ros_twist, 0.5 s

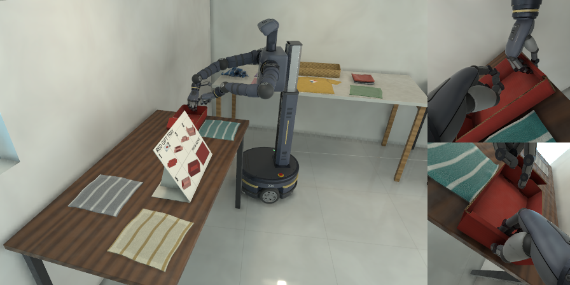R 583 167 824, 0 0 -100, 19 98 0, 4, tips 15 38 124, 21 57 125, 5 57 124, -12 57 121, -28 56 109. L 511 284 894, 25 -7 -97, -92 28 -26, 0, tips 33 -78 95, 29 -110 122, 5 -40 64, -10 -38 59, -22 -37 55. Base. Camera 375 2167 1703, 4 -87 -50, -100 -3 -1

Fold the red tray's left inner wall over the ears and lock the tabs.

right_twist: {linear: {x: 0.000, y: 0.000, z: 0.000}, angular: {x: 0.00, y: 0.00, z: 0.00}}
right_gripper: {position: 0.000}
right_thumb: {thumb_x: 0.000, thumb_y: 0.000, thumb_z: 0.000}
right_index: {index_x: 0.000, index_y: 0.000, index_z: 0.000}
right_middle: {middle_x: 0.000, middle_y: 0.000, middle_z: 0.000}
right_ring: {ring_x: 0.000, ring_y: 0.000, ring_z: 0.000}
right_little: {little_x: 0.000, little_y: 0.000, little_z: 0.000}
left_twist: {linear: {x: -0.040, y: -0.082, z: -0.040}, angular: {x: -0.03, y: -0.13, z: 0.02}}
left_gripper: {position: 0.000}
left_thumb: {thumb_x: 0.000, thumb_y: 0.000, thumb_z: 0.000}
left_index: {index_x: 0.000, index_y: 0.000, index_z: 0.000}
left_middle: {middle_x: 0.000, middle_y: 0.000, middle_z: 0.000}
left_ring: {ring_x: 0.000, ring_y: 0.000, ring_z: 0.000}
left_little: {little_x: 0.000, little_y: 0.000, little_z: 0.000}
cmd_vel: {linear: {x: 0.000, y: 0.000}, angular: {z: 0.000}}
